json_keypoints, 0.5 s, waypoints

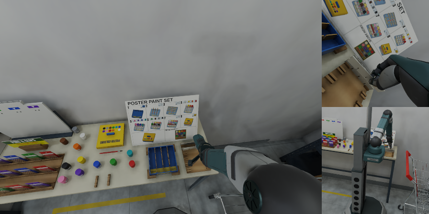R 200 525 82, 25 8 -97, -3 100 7, 0, tips 16 41 124, 22 52 125, 5 54 124. Base. Head 83 52. Camera -51 248 825, 8 62 -78, 99 -12 0
{"arm": {"points": [170.2, 515.8, 198.0, 200.4, 514.9, 81.4, 199.7, 534.9, 82.8], "thumb": [15.6, 40.7, 123.6], "index": [21.8, 52.2, 125.1], "middle": [4.7, 53.7, 124.3]}, "base": [0.0, 0.0, 0.000], "head": [1.448, 0.899]}

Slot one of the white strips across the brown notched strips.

{"arm": {"points": [168.6, 516.9, 198.9, 200.6, 518.9, 82.8, 199.6, 539.4, 84.7], "thumb": [17.2, 58.3, 116.5], "index": [20.1, 39.6, 119.6], "middle": [4.9, 49.2, 121.6]}, "base": [0.1, 0.0, 0.000]}
